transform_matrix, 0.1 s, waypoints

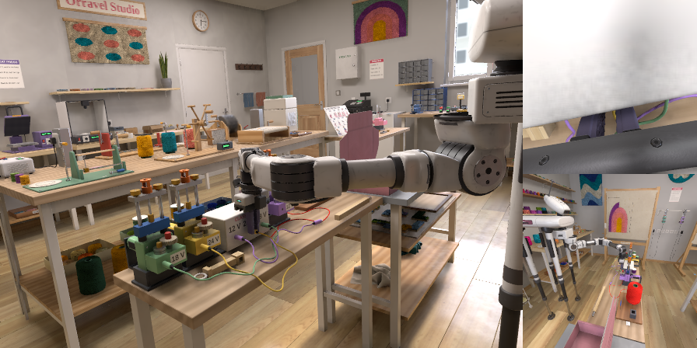R 803 -82 52, 5 -1 -100, -26 -97 0, 12. Camera 288 826 445, 45 -87 -21, -89 -45 -7
matrix: 0.965 -0.257 0.045 0.803 -0.257 -0.966 -0.010 -0.082 0.046 -0.002 -0.999 0.052; gripper: 0.012

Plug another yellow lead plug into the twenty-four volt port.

matrix: 0.963 -0.263 0.059 0.801 -0.263 -0.965 -0.014 -0.081 0.061 -0.002 -0.998 0.052; gripper: 0.000
